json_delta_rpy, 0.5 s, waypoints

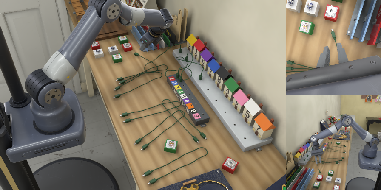R 549 300 928, -26 40 -88, 84 55 0, 22. Base. Camera 117 -913 1848, 24 68 -70, 94 -33 0

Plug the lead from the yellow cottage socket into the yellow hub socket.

{"arm": {"position": {"x": -21.3, "y": 39.4, "z": -57.8}, "rotation": {"roll": 14.4, "pitch": 9.2, "yaw": 0.0}}}
